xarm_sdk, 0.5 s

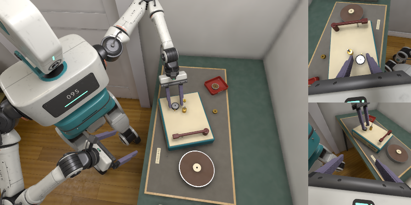R 328 35 167, -4 71 -71, 100 6 0, 128. L 330 366 107, 43 -26 -86, -52 -85 0, 51. Base. Camera 642 -14 963, -40 31 -86, 68 73 -6
right.set_servo_cartesian([327.9, 34.6, 167.1, -179.7, -45.0, 93.0])
right.set_gripper_position(849)
left.set_servo_cartesian([330.0, 366.3, 107.4, 180.0, -30.3, -31.5])
left.set_gripper_position(340)
base.move(0.0, 0.0, 0.0)

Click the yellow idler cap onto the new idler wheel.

right.set_servo_cartesian([328.2, 34.8, 167.0, -179.7, -45.0, 93.0])
left.set_servo_cartesian([332.1, 383.7, 117.9, 180.2, -20.2, -46.3])
base.move(-0.2, 0.0, 0.0)
